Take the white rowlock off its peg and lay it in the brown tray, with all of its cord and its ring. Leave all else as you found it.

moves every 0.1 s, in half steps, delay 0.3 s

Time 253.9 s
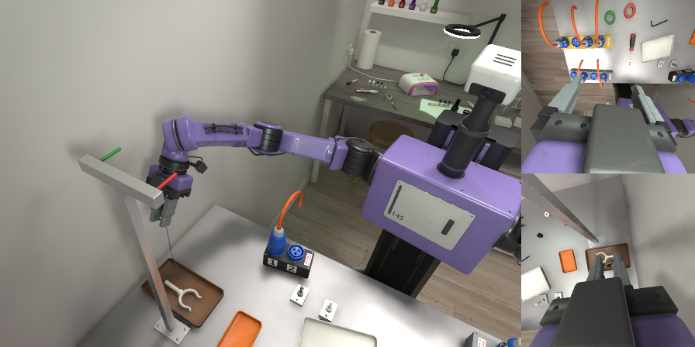C541 R444655374475587458414500550020e506645456 L622599286500600500424500564094e652587351

R556580453512498492500
R537584447508500494500
R517586445507500495500
R489590452
R468592463e497532459
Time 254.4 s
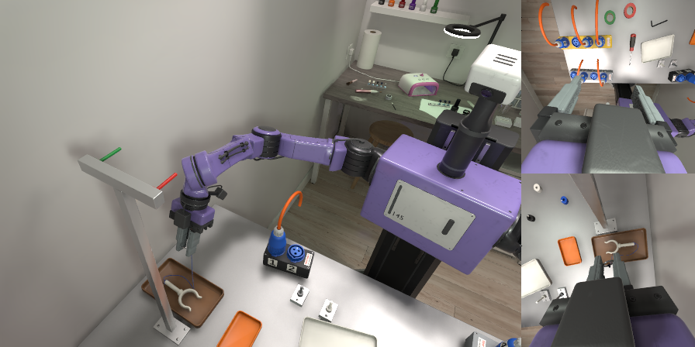C541 R458674366481593468413500550020e505649454 L622599285500600500424500564094e652587351

R451592485e499536472
R444590506e499536483
R440584527e502530504
R443580542e499530510
R449576559
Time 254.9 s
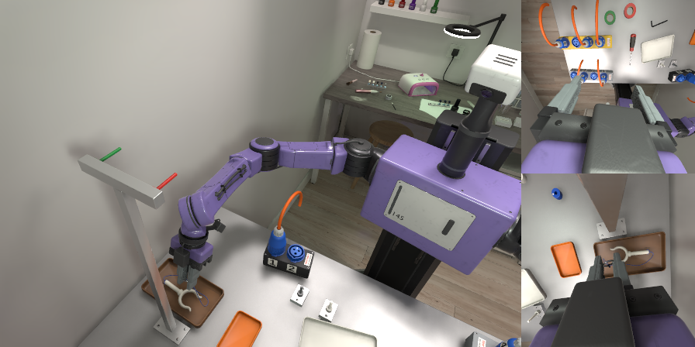C541 R454695357484594470413500550020e504656445 L622599285500600500424500564094e652587351

R458572570
R473564578
R484556577
R493542564
R498530544
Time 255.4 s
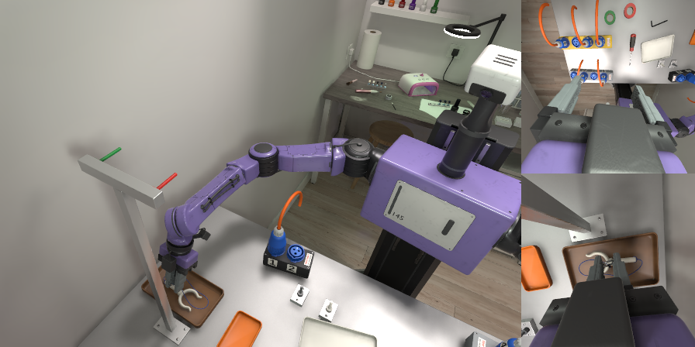C541 R443713369483594470413500550020e505662452 L622599285500600500424500564094e652587351

R501518523
hold
hold
hold
R500504500
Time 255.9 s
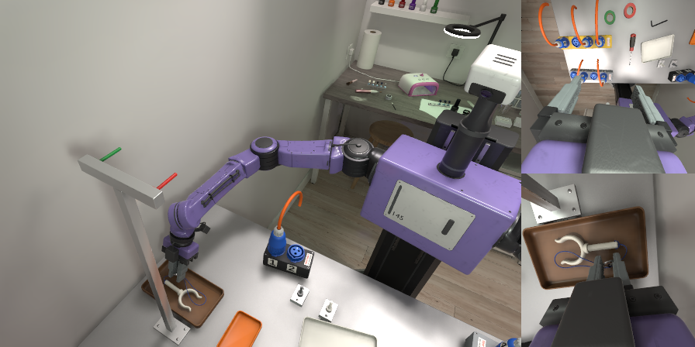C541 R441721380483594470413500550020e506663460 L622599285500600500424500564094e652587351

R500510500
R500514500
R500514500500500500515
hold
hold
hold
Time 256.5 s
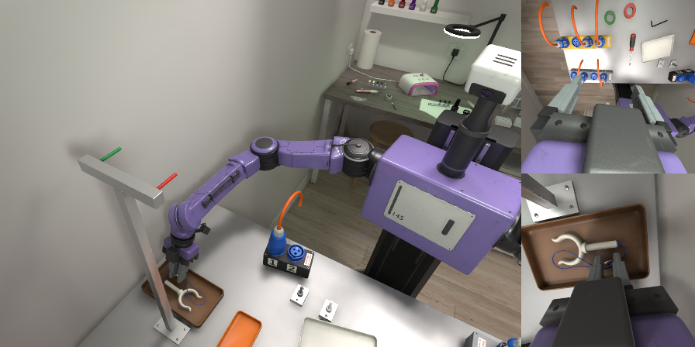C541 R441723380483594470413500550020e506663459 L622599285500600500424500564094e652587351

R500498500
R500484500
R501466501
R503438503
R505416507e499482510
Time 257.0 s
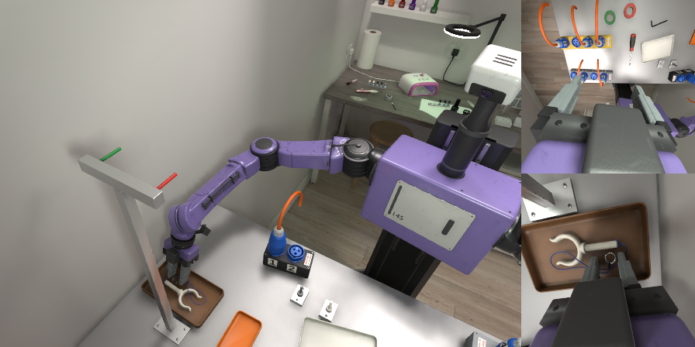C541 R441724380483594470413500550035e506663459 L622599285500600500424500564094e652587351

R506398511e501478514
R508390515e502476515
R509396517
R509410517
R508434512
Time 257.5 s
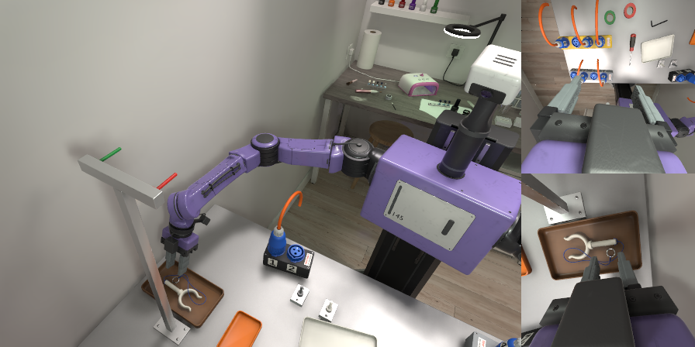C541 R442707381483594470413500550035e506658462 L622599285500600500424500564094e652587351

R506454508
R503476506
R500490503
hold
hold
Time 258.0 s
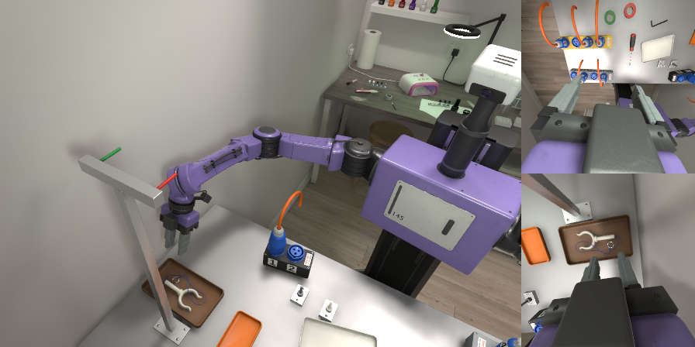C541 R444690384483594470413500550035e506654464 L622599285500600500424500564094e652587351

hold
hold
hold
hold
hold
